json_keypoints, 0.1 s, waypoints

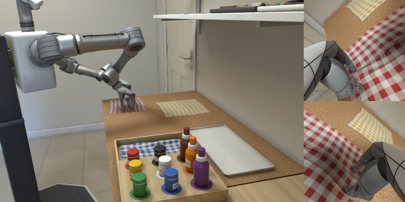R 533 -86 21, -6 2 -100, 91 -42 -6, 19, tips 14 26 134, 16 75 136, 7 47 80, -11 44 71. L 613 99 19, -5 3 -100, -90 42 6, 16, tips 15 -28 134, 16 -74 135, 7 -47 80, -11 -44 72. Base. Camera -192 -1450 568, 52 79 -32, 82 -56 -4
{"right": {"points": [539.8, -88.5, 140.9, 515.1, -78.1, 22.3, 550.6, -94.6, 20.0], "thumb": [14.5, 25.7, 134.0], "index": [16.3, 75.2, 135.5], "middle": [7.1, 47.0, 79.8], "ring": [-10.7, 43.8, 71.2]}, "left": {"points": [618.6, 95.1, 138.9, 596.7, 106.8, 20.1, 629.3, 91.5, 18.1], "thumb": [14.9, -28.5, 134.0], "index": [16.3, -74.0, 135.4], "middle": [7.0, -47.3, 80.1], "ring": [-10.7, -43.6, 71.6]}, "base": [0.0, 0.0, 0.000]}

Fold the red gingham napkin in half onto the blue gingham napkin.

{"right": {"points": [536.3, -86.3, 138.9, 509.7, -74.9, 20.4, 549.4, -93.3, 17.8], "thumb": [14.0, 22.8, 134.1], "index": [16.3, 78.5, 135.5], "middle": [7.1, 46.9, 79.8], "ring": [-10.7, 43.8, 71.3]}, "left": {"points": [615.1, 97.3, 136.9, 591.4, 110.0, 18.2, 628.0, 92.9, 16.0], "thumb": [14.5, -25.2, 134.0], "index": [16.4, -75.6, 135.3], "middle": [7.0, -47.2, 80.1], "ring": [-10.7, -43.6, 71.0]}, "base": [0.5, -0.7, 0.000]}
